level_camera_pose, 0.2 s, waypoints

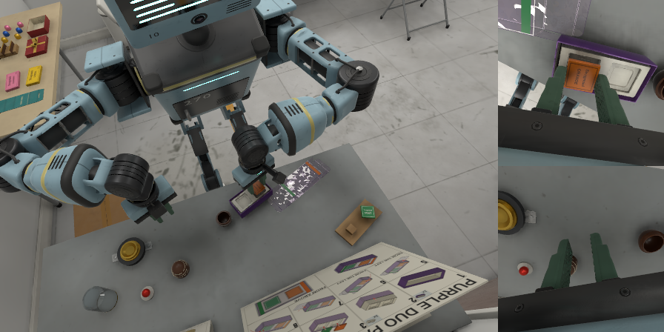R -288 658 268, -1 100 1, 77 0 64, 24. L -46 724 376, 1 100 0, -77 1 -63, 35. Camera 785, -8 85 52, 100 9 0
R428664317499600501577500564024 L489681344501600500423501437035

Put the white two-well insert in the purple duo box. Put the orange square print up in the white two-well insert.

L489683344501600500423501437030
